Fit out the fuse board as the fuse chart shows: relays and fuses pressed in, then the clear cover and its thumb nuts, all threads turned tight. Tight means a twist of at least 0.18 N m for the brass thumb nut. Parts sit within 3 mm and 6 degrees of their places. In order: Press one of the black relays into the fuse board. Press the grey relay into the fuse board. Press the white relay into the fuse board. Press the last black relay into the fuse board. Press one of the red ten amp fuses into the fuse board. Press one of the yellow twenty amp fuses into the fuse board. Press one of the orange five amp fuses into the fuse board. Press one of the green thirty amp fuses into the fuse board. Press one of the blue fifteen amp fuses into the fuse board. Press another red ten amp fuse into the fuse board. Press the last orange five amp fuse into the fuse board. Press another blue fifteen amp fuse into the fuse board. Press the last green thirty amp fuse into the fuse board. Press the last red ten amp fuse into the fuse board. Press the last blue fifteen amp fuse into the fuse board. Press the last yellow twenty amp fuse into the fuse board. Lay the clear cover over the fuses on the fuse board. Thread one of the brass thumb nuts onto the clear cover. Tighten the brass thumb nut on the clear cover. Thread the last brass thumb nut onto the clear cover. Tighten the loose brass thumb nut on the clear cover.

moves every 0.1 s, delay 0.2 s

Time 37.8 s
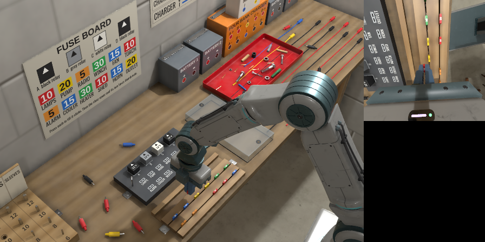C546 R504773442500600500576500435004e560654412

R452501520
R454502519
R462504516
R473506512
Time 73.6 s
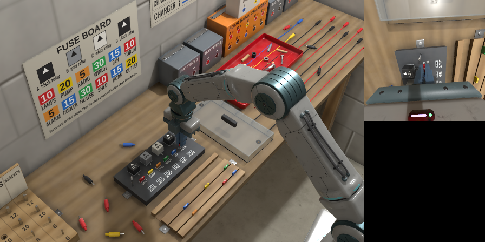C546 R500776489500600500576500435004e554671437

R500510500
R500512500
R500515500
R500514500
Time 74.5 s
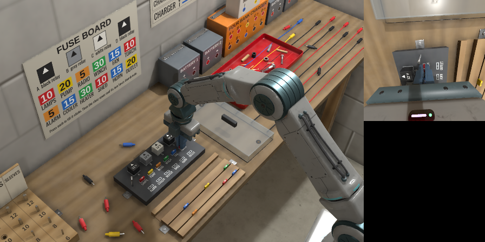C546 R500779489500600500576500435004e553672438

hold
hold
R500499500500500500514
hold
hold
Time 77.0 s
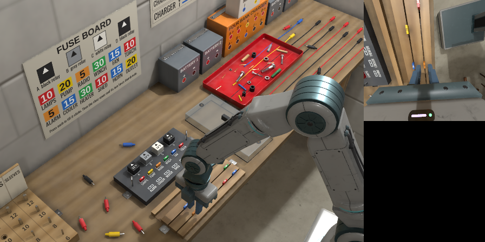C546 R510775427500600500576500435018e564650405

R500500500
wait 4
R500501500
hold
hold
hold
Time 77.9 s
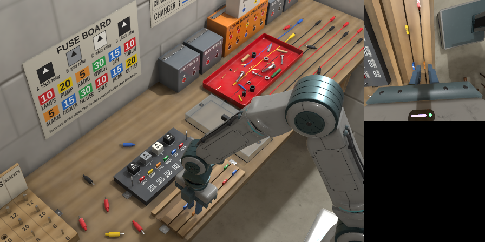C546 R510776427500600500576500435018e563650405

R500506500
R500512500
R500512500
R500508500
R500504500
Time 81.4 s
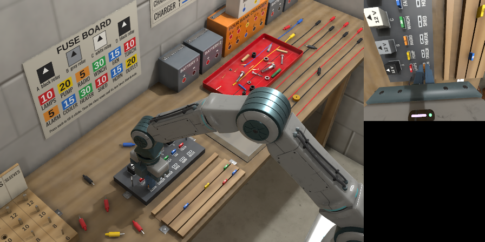C546 R478778449500600500576500435004e543669417

hold
hold
R500505500
R500500500
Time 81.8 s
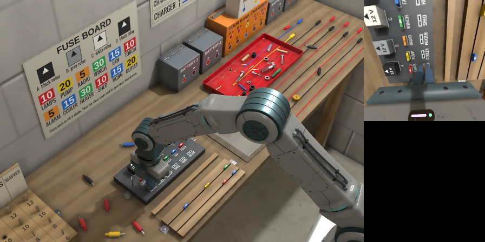C546 R478779449499600500576501435004e542670418

R500499500
hold
hold
R500499500500500500514
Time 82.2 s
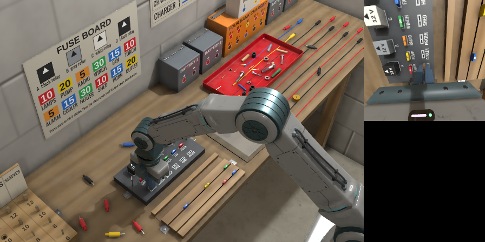C546 R478779449500600500576500435004e542670418

hold
hold
hold
R501495500
R501486500
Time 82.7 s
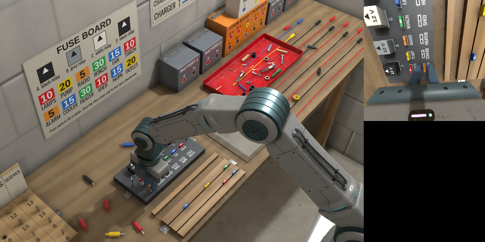C546 R477779449500600500576500435018e542670418

R508482495
R520484487
R531490479
R536495475
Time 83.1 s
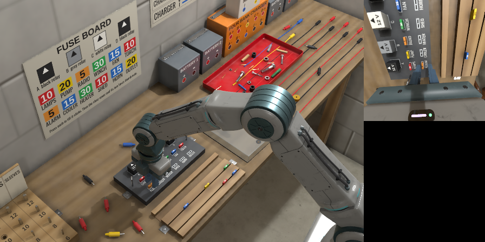C546 R480774447500600500576500435018e545667417

R538500474
R538503475
R532505479
R523508484
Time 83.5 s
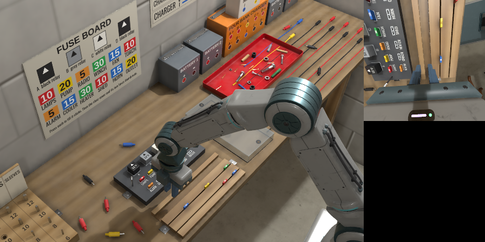C546 R493772439499600500576501435018e555657411

R513509490
R506507496
hold
R500501501
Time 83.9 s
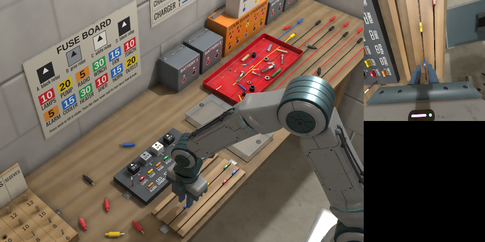C546 R504775431500600500576500435018e560653408

hold
hold
R500506501
R500512502
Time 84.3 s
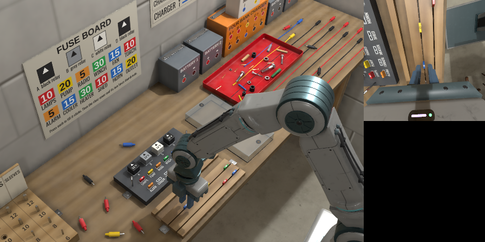C546 R504776432500600500576500435018e560653408

R499513501
R500508500
R500504500
hold
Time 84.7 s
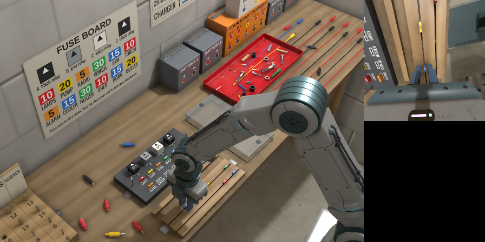C546 R504780432500600500576500435018e558655409

R500500500
hold
hold
hold
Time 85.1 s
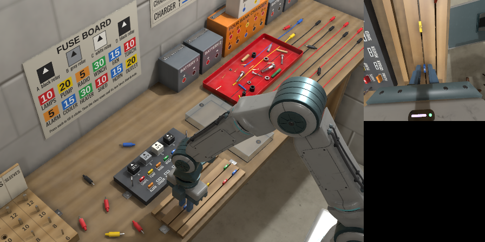C546 R504781432500600500576500435018e557655409

R500500500500500500482
hold
hold
hold
R499494501
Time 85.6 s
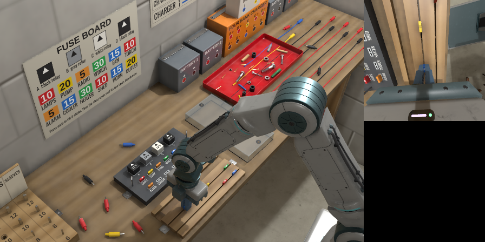C546 R504781432500600500576500435004e557655409

R497483504
R489480514
R477489528
R467498539e478519517
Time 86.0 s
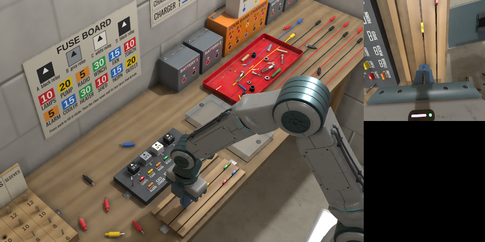C546 R503776433500600500576500435004e559654409

R463501543
R468500538
R475501531
R484503520
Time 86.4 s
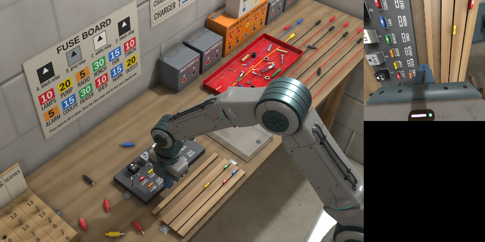C546 R489775449500600500576499435004e552660415

R493505508
R498504502
hold
hold
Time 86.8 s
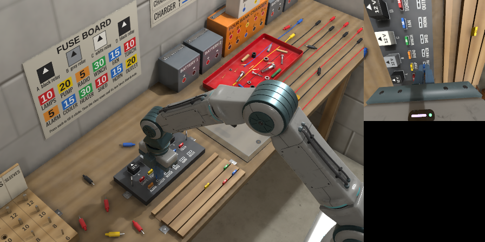C546 R483776456500600500576500435004e546667420

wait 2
R501501500
R501503500
R500507500
R500510500
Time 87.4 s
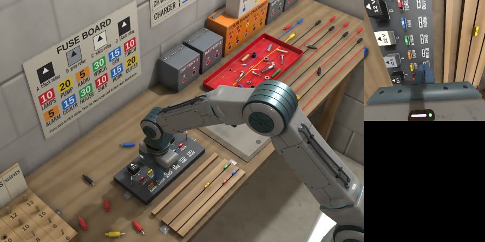C546 R483777456500600500576500435004e546667421

R500512500
R500514500
R500513500
R500510500
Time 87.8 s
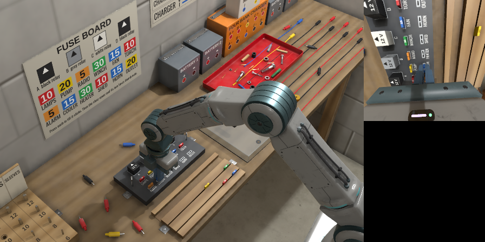C546 R483779456499600500576501435004e545668421

hold
hold
R500505500
R500500500
R500499500
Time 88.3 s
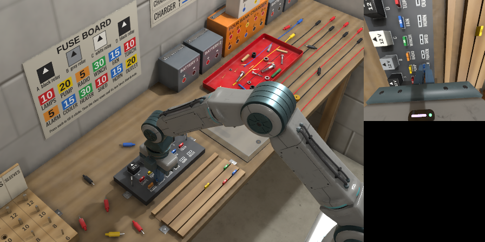C546 R483779456499600500576501435004e545668421

hold
hold
hold
R500499500500500500514
hold
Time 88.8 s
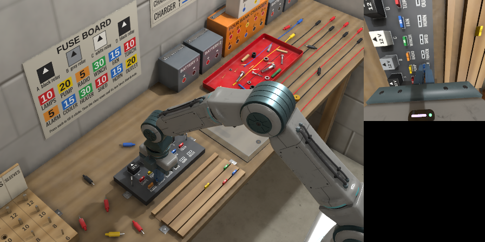C546 R483779456500600500576500435004e545668421

hold
hold
R500498500
R502489501
R508480502
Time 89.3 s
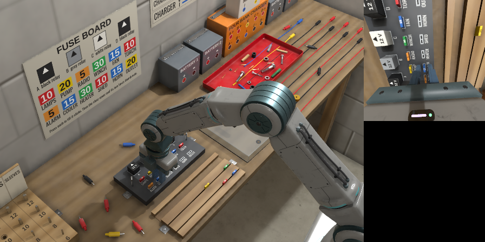C546 R483779456500600500576500435018e545668421

R526482506
R543489510
R553496512
R554499512
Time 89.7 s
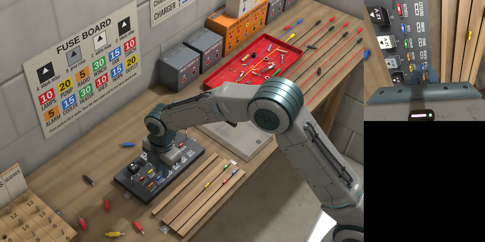C546 R488773457500600500576500435018e550664420

R554500512
R554501512
R554502512
R552503512
